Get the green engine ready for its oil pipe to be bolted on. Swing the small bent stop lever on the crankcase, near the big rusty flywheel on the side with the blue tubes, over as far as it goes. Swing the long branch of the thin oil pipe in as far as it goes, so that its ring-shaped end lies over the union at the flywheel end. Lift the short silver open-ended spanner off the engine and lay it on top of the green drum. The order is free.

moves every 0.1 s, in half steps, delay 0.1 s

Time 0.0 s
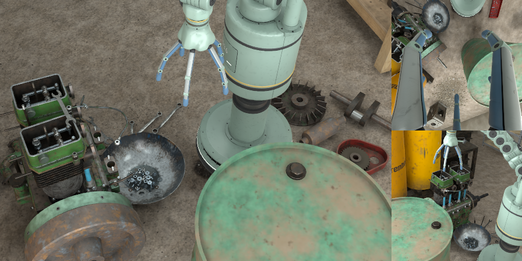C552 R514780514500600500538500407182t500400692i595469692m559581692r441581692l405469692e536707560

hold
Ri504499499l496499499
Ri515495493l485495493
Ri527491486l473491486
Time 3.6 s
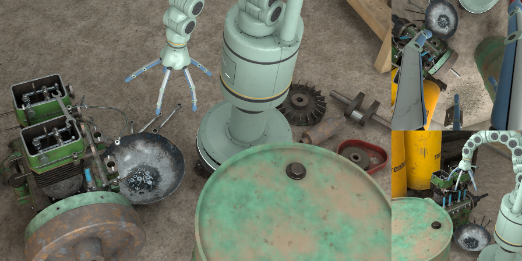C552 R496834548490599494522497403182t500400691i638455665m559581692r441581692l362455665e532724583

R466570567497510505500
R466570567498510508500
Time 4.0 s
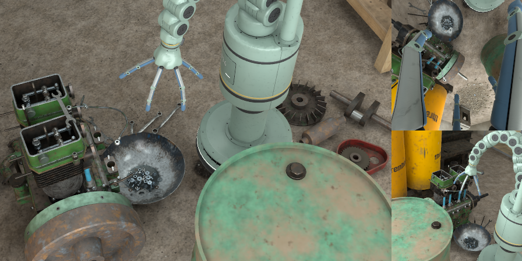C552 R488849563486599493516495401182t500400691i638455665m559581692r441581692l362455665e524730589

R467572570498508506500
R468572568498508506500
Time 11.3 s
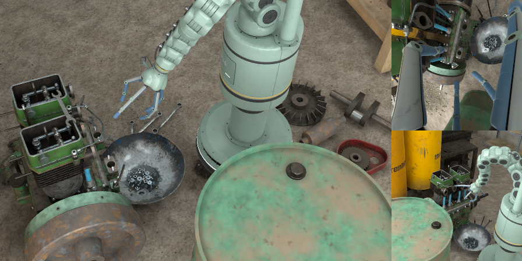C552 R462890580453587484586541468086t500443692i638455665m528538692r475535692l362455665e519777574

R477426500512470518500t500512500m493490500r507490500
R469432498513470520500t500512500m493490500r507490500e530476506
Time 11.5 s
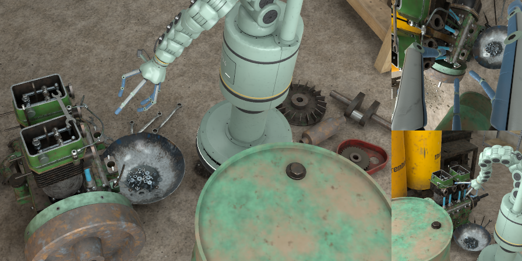C552 R460881580450585482586547479071t500449692i638455665m523532692r480528692l362455665e523772574

R463442499511472521500t500512500m492490500r507490500e521488506
R455450492508474523500t500513500m493490500r503496500e511500505
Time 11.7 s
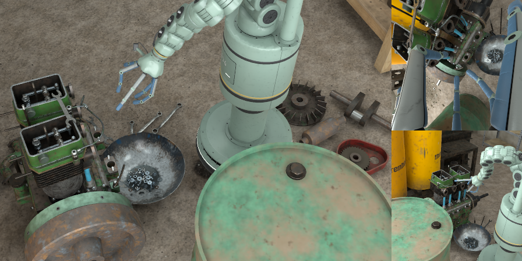C552 R458875580447583481585551489058t500456692i638455665m519527692r483523692l362455665e526769575

R448460492506474524500t500513500m496495500r502497500e499508510
R440472492505476528500t500513500m498497500e482520512
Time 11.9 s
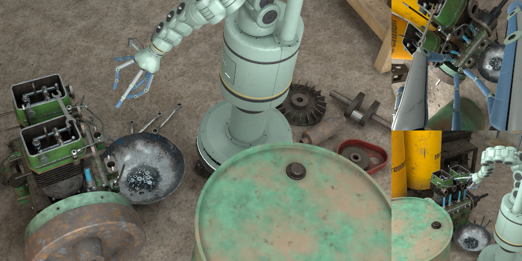C552 R452868579442578477580560502039t500466692i638455665m513519692r488517692l362455665e526768576

R432482490502478530500t500504499m497496499r503496499
R425494486502478530500t500516494i495502505m490486494r510487494l505502505
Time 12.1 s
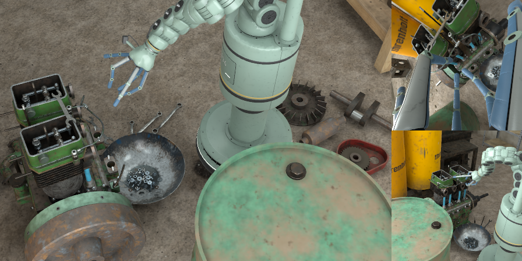C552 R447865579438574475575565509033t500473692i638455665m512517692r488516692l362455665e524769578

R419504487500480531500t500504500i501500500m500500499r500501500l499500500
R413516483496482532500t500510498i497501502m497495498r503495498l503501502e403530547
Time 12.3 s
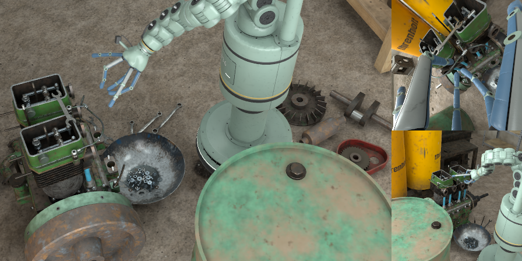C552 R436863577432567469565574517018t500481690i637455667m508511690r492511690l363455667e522776579

R411524483496484532500t500496503i502499498m505507503r495507503l497499498
R407526490497490526500e398534566
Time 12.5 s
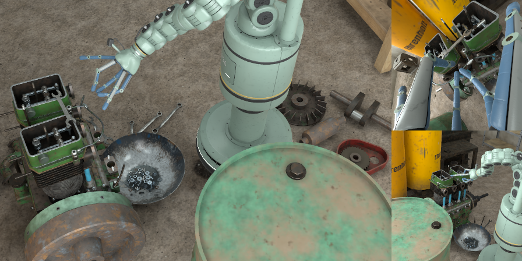C552 R428864573428558463555581521015t500485690i636456667m508510689r492511690l364456667e513779583

R422528481497492518500e407528562
R438526484497496510500e436526547
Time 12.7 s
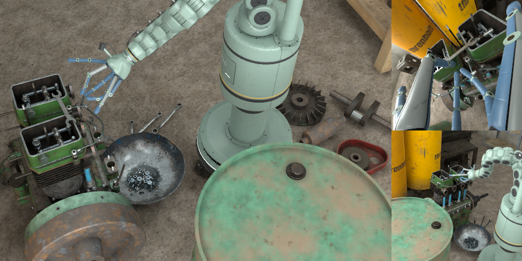C552 R417866571424551460545586522021t500483691i638455666m510513691r490514691l362455666e503783589

R459520483e463526531
R480512491
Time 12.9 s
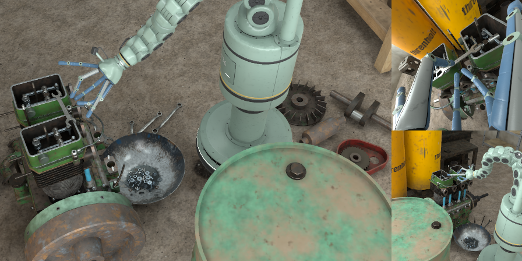C552 R410869569422547459542588523024t500482692i638455666m511515691r489515691l362455665e496786594

hold
R500502500
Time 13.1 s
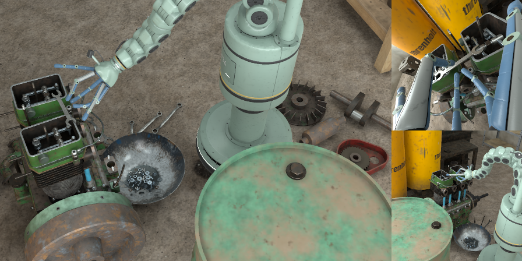C552 R407870568422547458541588522024t500482692i638455666m511515691r489515691l362455665e494788596

hold
R498502499
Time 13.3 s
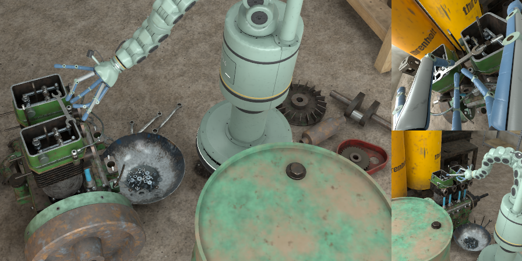C552 R407870568422547458541588522024t500482692i638455666m511515691r489515691l362455665e494788596

R487508494
R476516488
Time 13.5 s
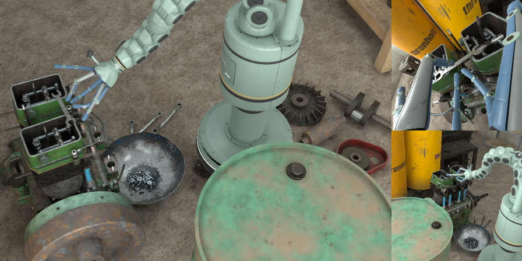C552 R407870568422547458541588522024t500482692i638455666m511515691r489515691l362455665e493788596

R472520482
R475518485
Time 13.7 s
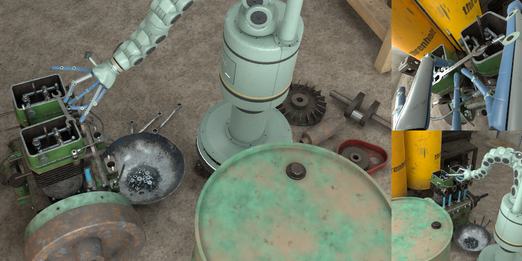C552 R405872567422547458541588522025t500482692i638455666m511515691r489515691l362455665e491789598

R484508490
R494504498
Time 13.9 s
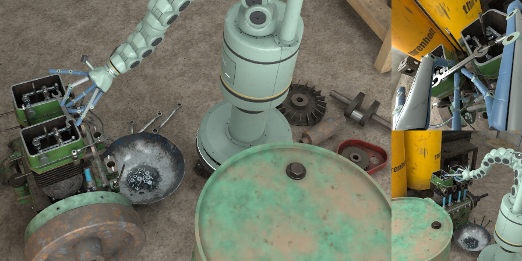C552 R402874565422547458541588522025t500482692i638455666m511515691r489515691l362455665e488792599

hold
hold
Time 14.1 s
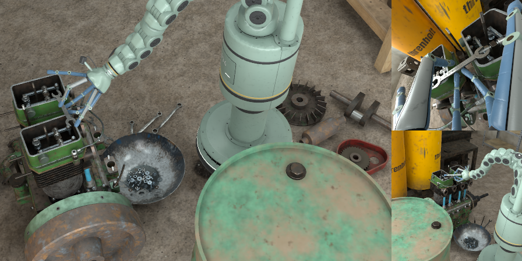C552 R401874564422547458541588522025t500482692i638455666m511515691r489515691l362455665e488792600

Rt500503500m498498500r502498500
Rt500505500m497496500r503496500
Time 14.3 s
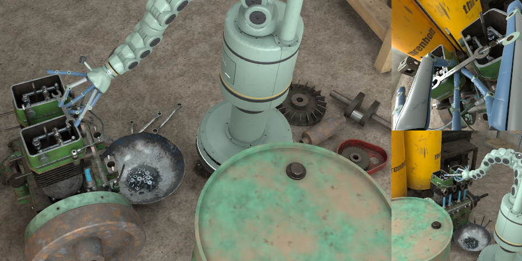C552 R401875564422547458541588522025t500482692i638455666m511515691r489515691l362455665e488792600

Rt500505500m497496500r503496500
Rt500505500m497496500r503496500
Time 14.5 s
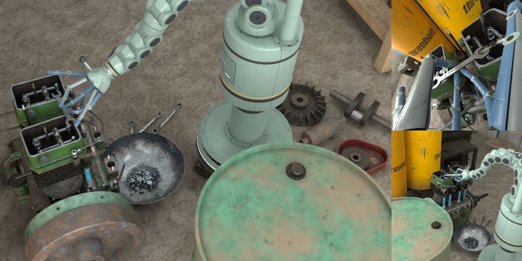C552 R401875564422547458541588522019t500485692i638455666m509513691r490513692l362455665e488792600

Rt500505500m497496500r503496500
Rt500505500m497496500r503496500
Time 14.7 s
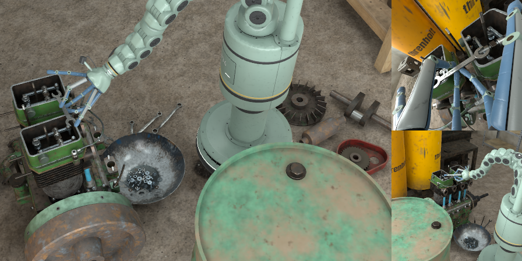C552 R401875564422547458541588522014t500487692i638455666m508511691r492511692l362455665e488792600

Rt500505500m497496500r503496500
Rt500505500m497495500r503495500
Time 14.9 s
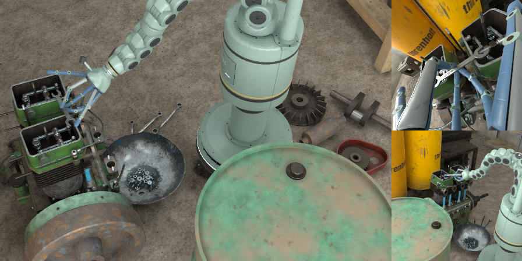C552 R401875564423547458541588522007t500492692i638455666m506508692r494509692l362455665e488792600

Rt500504498m497496498r503496498
Rt500512494i494502505m493491495r507491495l506502506
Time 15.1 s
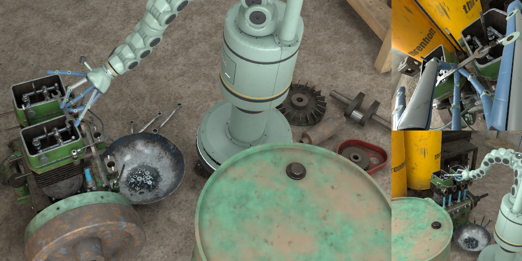C552 R401875564422547458541588522005t500493692i638455666m505507693r495508693l362455665e488792600

Rt500520490i491503508m490486491r510486491l509503508
Rt500521489i491503507m489485491r511485491l509503508
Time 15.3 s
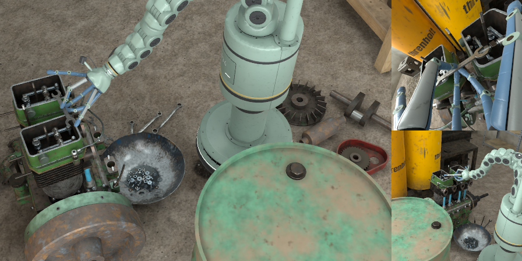C552 R401875564422547458541588522003t500493692i636456667m505507692r495507692l363455667e488792600

R502498501t500521489i491503507m489484491r511484491l509503507
R504484501t500521490i491503507l509503507
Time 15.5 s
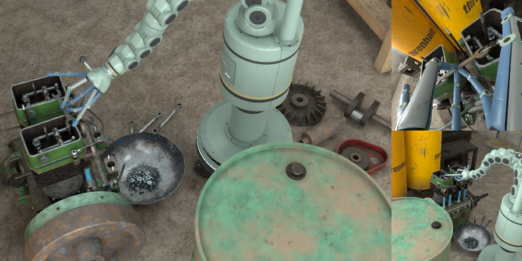C552 R401874564422547458541588522001t500494691i629458673m504506691r496506691l370458673e488792600

R504466501i491503506l509503507
R506458502i490503506l510503506
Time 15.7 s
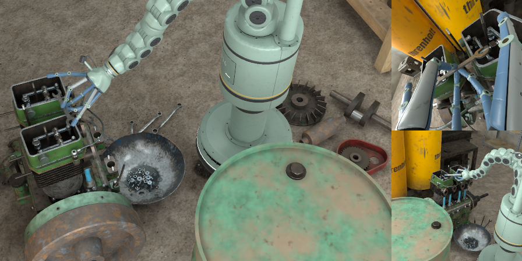C552 R401874564423547458541588522001t500495691i625459676m504506691r496506691l374459676e488791600

R504462501i490503506l506502504
R502478501i490503506l505501503
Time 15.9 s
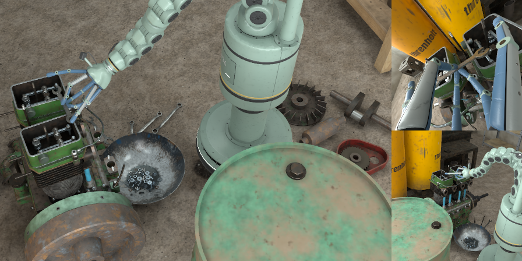C552 R402869565423547458541588522001t500495691i617462682m504506691r496506691l382462682e490787598

R500492500i490503505l506502503
Rl504501502
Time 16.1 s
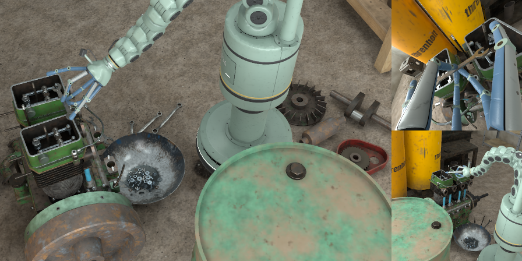C552 R402866565423547458541588522001t500495691i611464685m504506691r496506691l385463684e491785597

Ri495502502l503501502
R501496498l504501502
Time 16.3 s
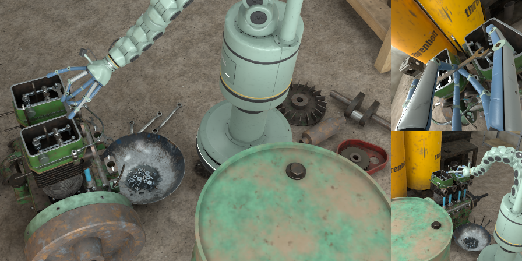C552 R402866565423547458541588522001t500495691i605466688m504506691r496506691l390464686e492785597

R508476494502496501500l503501501
R516454488504490499500
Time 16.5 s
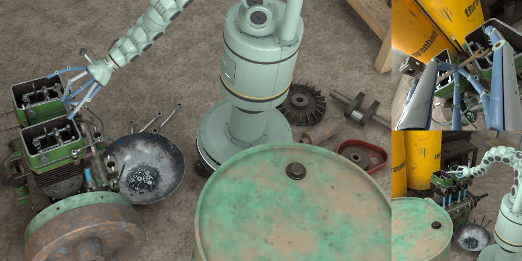C552 R402866565423547458541588522001t500495691i603467689m504506691r496506691l391465687e492785597

R525430482505486497500l502501501
R533418478505484497500l504501502
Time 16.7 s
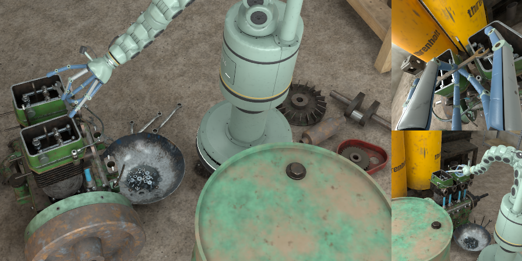C552 R404861563424548455540588525001t500495691i602467689m504506691r496506691l393465687e494781596

R539408469505482497500
R545412464507480496500
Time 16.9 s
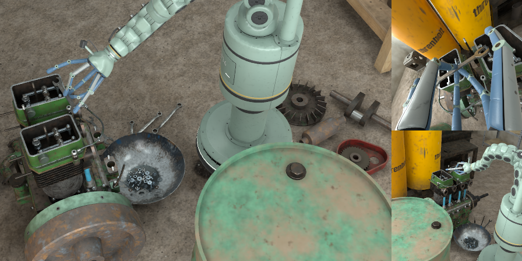C552 R408852561427549452540587529001t500495691i602467689m504506691r496506691l395466689e498773594

R554422459507480496500
R563430450505480495500e545426485
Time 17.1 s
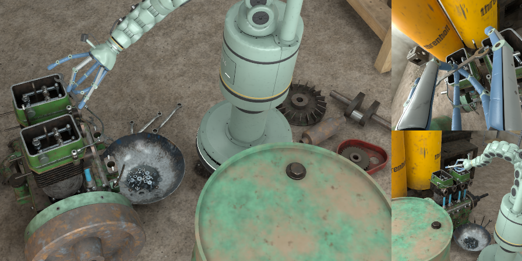C552 R413843557432551448539586534001t500495691i602467689m504506691r496506691l396466689e502764592

R569442442505480495500
R576458439505482495500
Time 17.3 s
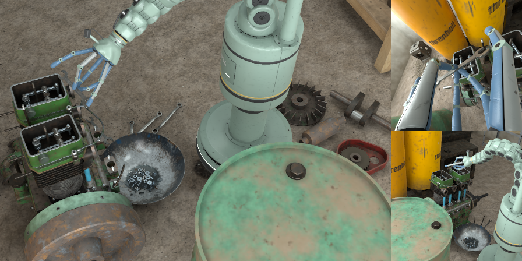C552 R420835552436553445537584538001t500495691i602467689m504506691r496506691l396466689e507756590

R579472436505482497500
R583484435505482497500
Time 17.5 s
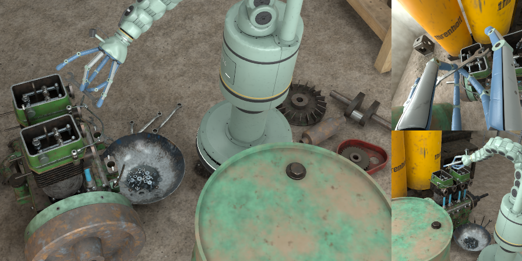C552 R428830545441555442536583542001t500495691i602467689m504506691r496506691l396466689e514751587

R584490433505484497500e559480466
R586496434505486495500e556482467
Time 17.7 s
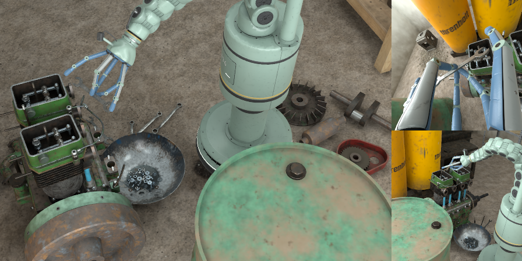C552 R437828539445557439534582546001t500495691i602467689m504506691r496506691l396466689e521749583

R585502436505486495500e556490467
R586500434505484497500
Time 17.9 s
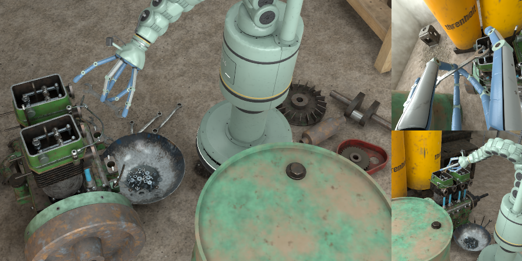C552 R447828532448559437532581549001t500495691i602467689m504506691r496506691l396466689e527747580

R586498434503484497500
R583498435503486495500
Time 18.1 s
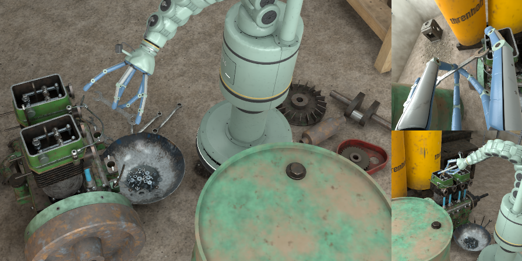C552 R456828525452560436530580552001t500495691i602467689m504506691r496506691l396466689e534747576

R585498436505486495500
R585498436505486497500e548484482
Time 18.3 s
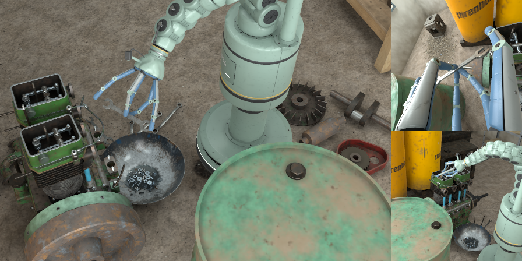C552 R466828517457561434529579555001t500495691i602467689m504506691r496506691l396466689e540746573

R585498438505486497500
R584500440505486497500
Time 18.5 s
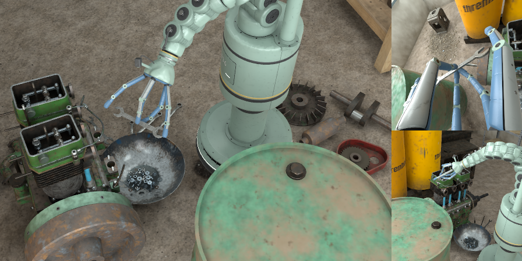C552 R475828510461563433526578557001t500495691i602467689m504506691r496506691l396466689e546745571

R587498438505486497500
R587498438503484495500
